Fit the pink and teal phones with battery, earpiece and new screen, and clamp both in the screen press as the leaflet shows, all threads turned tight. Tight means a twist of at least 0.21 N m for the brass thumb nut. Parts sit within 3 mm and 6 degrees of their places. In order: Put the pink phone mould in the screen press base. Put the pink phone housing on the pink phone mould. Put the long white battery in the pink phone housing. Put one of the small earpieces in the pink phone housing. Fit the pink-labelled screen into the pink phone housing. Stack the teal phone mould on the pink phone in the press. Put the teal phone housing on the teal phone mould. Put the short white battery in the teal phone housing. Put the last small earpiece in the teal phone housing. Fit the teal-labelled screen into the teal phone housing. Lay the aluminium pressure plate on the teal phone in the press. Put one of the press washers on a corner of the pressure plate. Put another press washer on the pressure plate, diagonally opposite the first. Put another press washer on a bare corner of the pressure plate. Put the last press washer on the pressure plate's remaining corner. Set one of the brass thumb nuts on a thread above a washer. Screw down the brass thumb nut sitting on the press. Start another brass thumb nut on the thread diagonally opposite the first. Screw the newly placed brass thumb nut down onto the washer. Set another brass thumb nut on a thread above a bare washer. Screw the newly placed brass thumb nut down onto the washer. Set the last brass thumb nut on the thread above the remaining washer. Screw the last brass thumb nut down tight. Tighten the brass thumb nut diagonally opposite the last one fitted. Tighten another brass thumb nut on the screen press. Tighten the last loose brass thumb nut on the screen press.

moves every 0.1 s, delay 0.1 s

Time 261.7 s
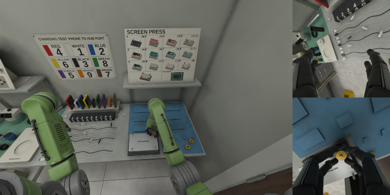C543 R512662340500600500593500462013t518486647i518515647m482515646r482485646e537628272 L377624328454586521582550471126t518574647i518426646m482426646r482574647e439613260

R500499499500507500500t500502499i500499499m500499499r500501500
R500499499500514500500t500506497i500493497m500494497r500506498
R501500499500531500500t500507497i500492497m500492497r500507497
R501500498500548500500t500508497i500490497m500490497r500509497
R501499498500556500500t500508497i500491497m500490497r500509497
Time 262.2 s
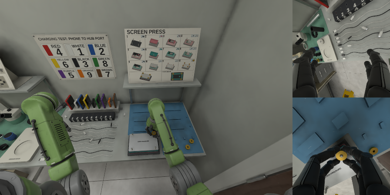C543 R512663340500600500575500434002t518491646i518509645m482510645r482490645e537626271 L377624328454586521582550471126t518574647i518426646m482426646r482574647e439613260

R501499499500558500500t500509497i500490496m500489496r500510496
R500499499500558500500i500491496m500491496
R500499499500558500500t500506497i500493497m500493497r500506497
R501499499500558500500t499504498i500496498m500496498r500504498
R501499499501557500500t499502499i500498499m500498499r500501500
